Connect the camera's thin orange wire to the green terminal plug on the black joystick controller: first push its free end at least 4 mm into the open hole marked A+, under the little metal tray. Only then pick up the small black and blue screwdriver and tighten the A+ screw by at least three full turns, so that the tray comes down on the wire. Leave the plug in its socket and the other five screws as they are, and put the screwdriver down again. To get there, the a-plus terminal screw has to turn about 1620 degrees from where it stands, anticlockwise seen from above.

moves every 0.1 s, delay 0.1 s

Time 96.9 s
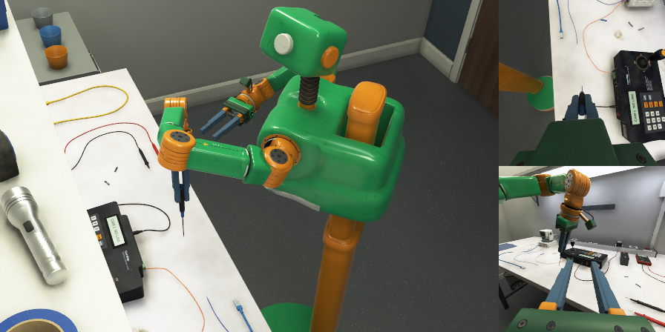C542 R483795600436511424424509565035e564769666 L470807551508591459405494469012e469743526

L503520501500507496500
L502516500
L501511500
L500505499
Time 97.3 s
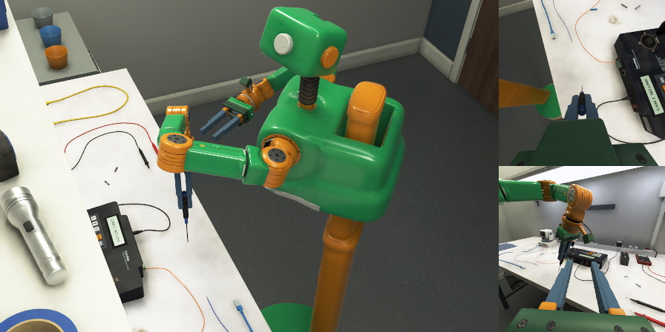C542 R483795600436511424424509565035e564769666 L471814552509590458402500479012e469747528

hold
hold
hold
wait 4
L500504501501500500508
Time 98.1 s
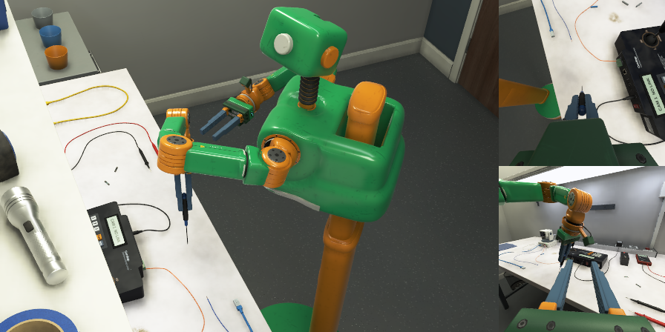C542 R483795600436511424424509565035e564769666 L471815552509590458402500478012e469747528

L499507505
L498510511
L498512515
L498515517501500501508
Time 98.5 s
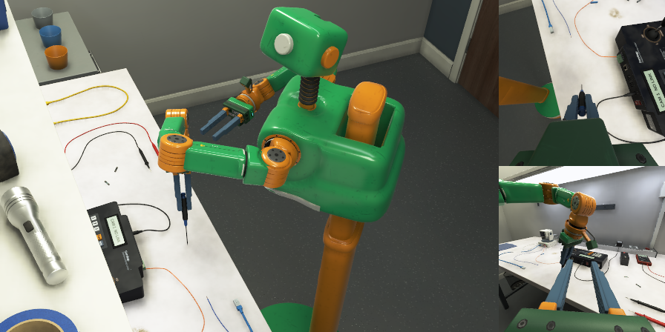C542 R483795600436511424424509565035e564769666 L470819556510590458402500478013e468750533

L497516516
L497516514
L498517513
L498519512
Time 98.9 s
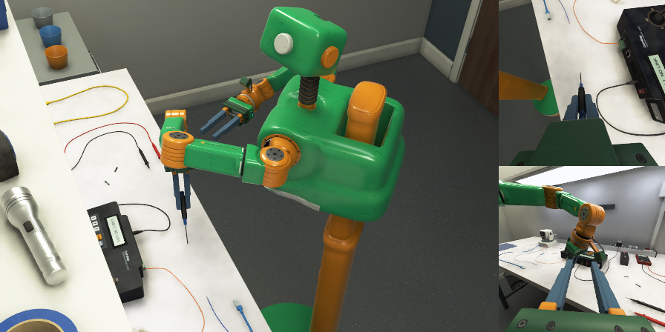C542 R483795600436511424424509565035e564769666 L468826563509590458402500478013e469755540

L498519511
L498518509
L499517507
L500516504
